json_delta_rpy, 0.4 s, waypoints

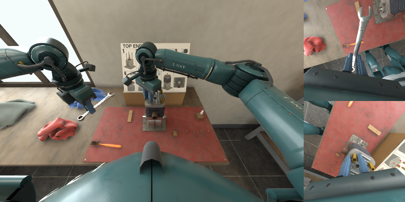R 455 16 254, 1 0 -100, 71 70 1, 22. L 360 239 290, 1 0 -100, -52 -85 0, 12. Base. Head 0 46. Camera 110 0 594, 70 0 -72, 0 -100 0

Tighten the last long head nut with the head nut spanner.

{"right": {"position": {"x": 0.0, "y": 0.5, "z": 0.1}, "rotation": {"roll": -0.1, "pitch": -0.5, "yaw": 50.5}}, "left": {"position": {"x": 0.0, "y": -0.1, "z": 0.2}, "grip": 0.00}, "base": {"forward": 0.0, "left": 0.1, "turn_left": 0.0}}
